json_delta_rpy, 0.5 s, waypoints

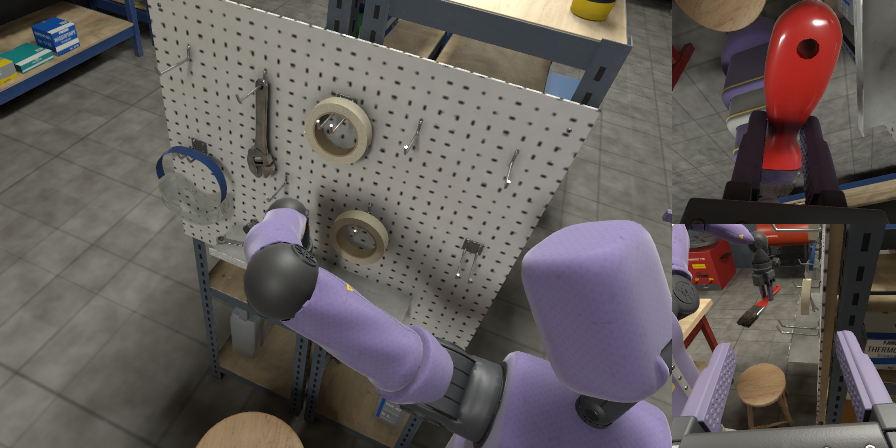R 348 -92 381, -16 98 -7, 99 16 4, 68. L 185 419 126, 5 -13 -99, 91 -41 10, 23. Camera -303 217 824, 68 21 -70, 39 -91 11

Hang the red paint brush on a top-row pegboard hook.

{"right": {"position": {"x": 0.8, "y": 0.4, "z": -0.2}, "rotation": {"roll": 0.0, "pitch": -0.1, "yaw": -0.1}}, "left": {"position": {"x": -14.8, "y": -47.2, "z": 148.4}, "rotation": {"roll": 11.2, "pitch": -5.9, "yaw": -32.7}, "grip": 0.00}}
